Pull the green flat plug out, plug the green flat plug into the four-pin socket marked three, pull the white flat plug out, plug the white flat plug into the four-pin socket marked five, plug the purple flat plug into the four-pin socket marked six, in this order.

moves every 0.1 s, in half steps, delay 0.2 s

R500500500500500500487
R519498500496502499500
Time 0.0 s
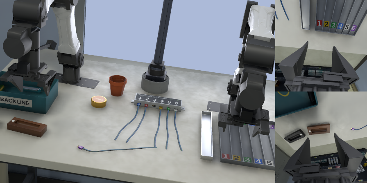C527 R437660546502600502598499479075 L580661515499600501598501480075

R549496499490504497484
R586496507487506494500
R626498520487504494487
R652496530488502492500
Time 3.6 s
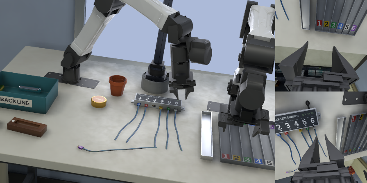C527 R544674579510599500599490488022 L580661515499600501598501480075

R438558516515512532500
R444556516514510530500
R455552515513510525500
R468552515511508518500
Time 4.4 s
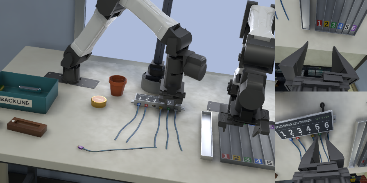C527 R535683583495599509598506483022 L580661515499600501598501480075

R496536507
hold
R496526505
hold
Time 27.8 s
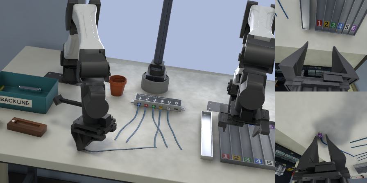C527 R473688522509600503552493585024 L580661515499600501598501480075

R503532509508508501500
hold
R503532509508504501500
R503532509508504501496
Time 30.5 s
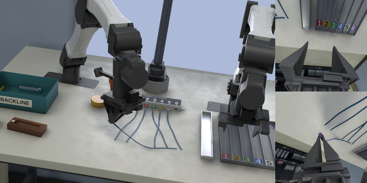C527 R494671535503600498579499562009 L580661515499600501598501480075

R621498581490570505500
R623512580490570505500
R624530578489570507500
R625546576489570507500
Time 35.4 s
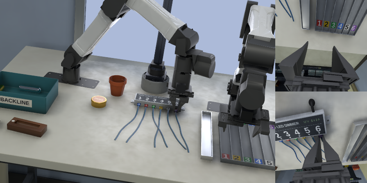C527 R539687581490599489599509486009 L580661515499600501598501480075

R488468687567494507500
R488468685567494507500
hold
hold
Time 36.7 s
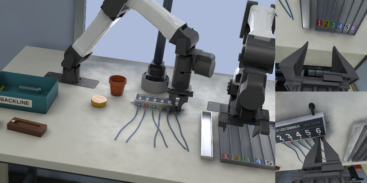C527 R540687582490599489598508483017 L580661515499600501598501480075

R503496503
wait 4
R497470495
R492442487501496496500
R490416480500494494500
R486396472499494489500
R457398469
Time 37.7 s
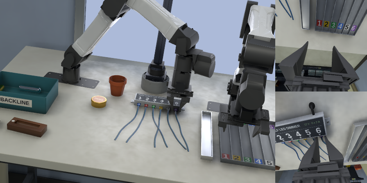C527 R539686581489599488598509483021 L580661515499600501598501480075

R421410472501496490540
R390422477502496494540
R366440486506496500540
R358450492510494503540
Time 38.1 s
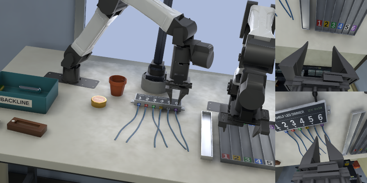C527 R537676577493599487599505484021 L580661515499600501598501480075

R360454499511494504540
R374452501510494501526
R391454500
R413460501505494497500
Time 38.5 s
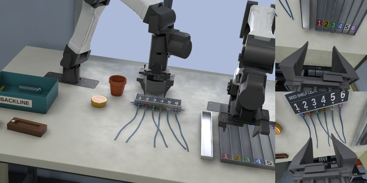C527 R518669573492599489598506482063 L580661515499600501598501480075

R436470504505496497500
R455480509
hold
hold
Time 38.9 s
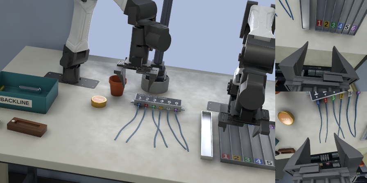C527 R505663571492599490598506481075 L580661515499600501598501480075

hold
hold
R492494512503498499500
hold
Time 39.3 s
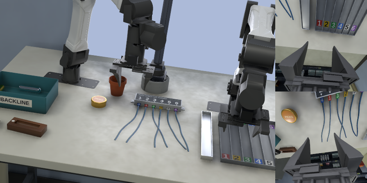C527 R503663571492599490598506482075 L580661515499600501598501480075

hold
hold
hold
hold
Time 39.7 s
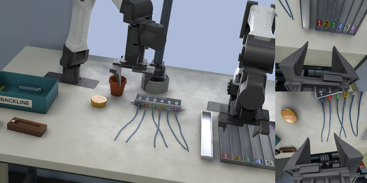C527 R503663571492599490598506482075 L580661515499600501598501480075

hold
hold
hold
hold
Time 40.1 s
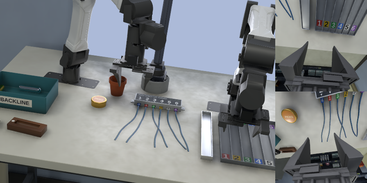C527 R503663571492599490598506482075 L580661515499600501598501480075

done
